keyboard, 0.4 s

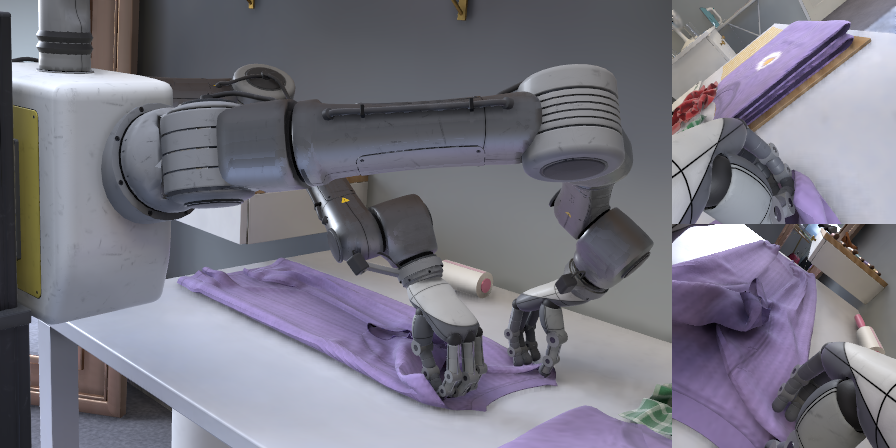R 321 486 1237, 0 100 0, -55 0 83, 27, tips 15 29 134, 25 72 135, 6 72 135, -11 72 131. L 167 488 1126, 0 100 0, -65 0 76, 0, tips 20 -54 126, 24 -62 132, 6 -62 131, -11 -69 131. Base. Camera 506, 1 23 97, 100 -6 0

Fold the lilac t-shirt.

R> a3 w4 x10 thumb 1 4 0 index 0 -4 0 middle 0 -6 -1 ring 0 -6 0 L> a4 w4 thumb 2 -5 -1 index -1 5 -2 middle -1 5 0 ring 0 5 0
